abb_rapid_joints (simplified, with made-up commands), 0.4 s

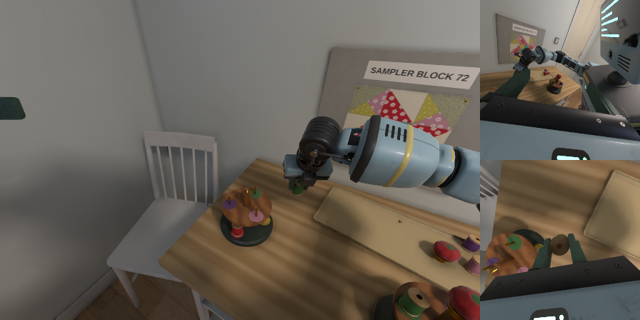R joints 113 47 -87 96 -112 82 66, 608 -286 945, 36 -10 -93, -27 -96 0, 32. L joints 80 45 -7 120 -49 70 -12, 374 163 1278, -5 -100 -7, -99 4 12, 110. Torso joints 413. Base. Camera 197 -19 1338, 81 -18 -55, -22 -98 0
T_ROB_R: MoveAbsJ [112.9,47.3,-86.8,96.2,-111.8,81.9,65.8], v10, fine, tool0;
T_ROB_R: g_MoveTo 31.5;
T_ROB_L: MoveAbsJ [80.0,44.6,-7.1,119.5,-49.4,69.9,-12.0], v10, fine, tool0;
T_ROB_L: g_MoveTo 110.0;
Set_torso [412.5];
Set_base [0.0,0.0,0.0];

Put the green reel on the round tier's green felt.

T_ROB_R: MoveAbsJ [114.0,32.9,-85.6,84.9,-111.6,82.7,62.4], v300, fine, tool0;
T_ROB_R: g_MoveTo 25.6;
T_ROB_L: MoveAbsJ [80.0,44.6,-7.1,119.6,-49.5,69.8,-11.9], v10, fine, tool0;
Set_base [0.0,0.2,0.0];
